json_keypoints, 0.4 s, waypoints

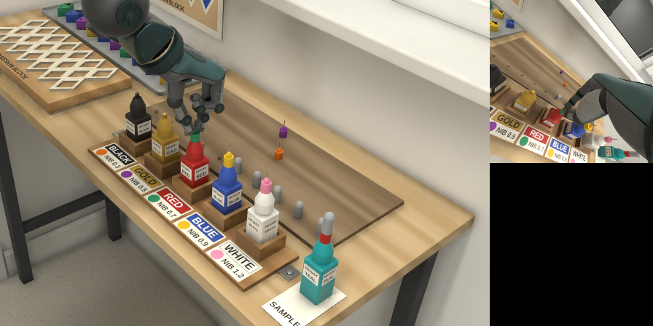R 574 30 129, 1 0 -100, 100 3 1, 0, tips 15 39 123, 16 54 126, 6 44 69. Camera 206 -633 606, 46 67 -58, 84 -53 6
{"arm": {"points": [572.6, 30.5, 249.3, 563.8, 29.7, 129.2, 583.7, 30.4, 129.4], "thumb": [15.2, 38.6, 123.4], "index": [16.2, 54.4, 125.5], "middle": [6.1, 43.6, 69.3]}}

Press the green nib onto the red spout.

{"arm": {"points": [569.5, 29.3, 229.2, 559.7, 28.7, 109.2, 579.7, 29.4, 109.2], "thumb": [16.1, 44.8, 121.7], "index": [18.3, 45.2, 122.4], "middle": [6.2, 43.7, 65.5]}}
